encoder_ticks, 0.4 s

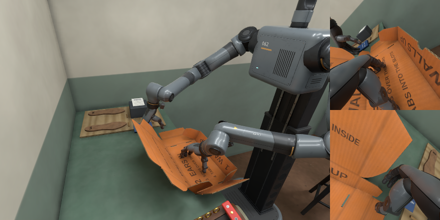R joints 42 30 -45 70 45 -79 42, 615 -172 931, -48 5 -88, 87 -9 -48, 52, tips 17 12 123, 27 81 125, 6 81 124, -16 81 121. L joints 24 36 -50 96 63 -51 -38, 493 53 876, 2 -3 -100, -21 98 -3, 96, tips 17 12 121, 29 -106 124, 6 -107 125, -18 -107 122. Torso joints 819. Base. Camera 847 588 1495, -30 -82 -48, -94 34 2
2530,2386,1532,2848,2559,1146,2527,52,17,12,123,27,81,125,6,81,124,-16,81,121,2318,2462,1482,3142,2770,1473,1619,96,17,12,121,29,-106,124,6,-107,125,-18,-107,122,819,0,0,2048

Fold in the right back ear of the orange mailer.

2448,2444,1553,2990,2582,1135,2539,53,17,12,124,27,81,124,6,81,124,-16,82,121,2323,2451,1472,3115,2766,1469,1621,88,17,8,122,29,-106,124,6,-103,126,-18,-106,121,818,0,0,2048
